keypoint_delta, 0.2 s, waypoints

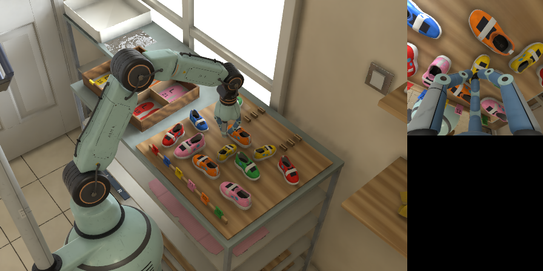R 94 1217 1218, 0 100 1, 72 1 -70, 11, tips 0 -14 146, 12 7 147, -12 7 147. Base. Camera 2144, 1 71 70, 100 -1 0

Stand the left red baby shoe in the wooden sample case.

R550500467504500494498500501i500500500m500500500 B500500500
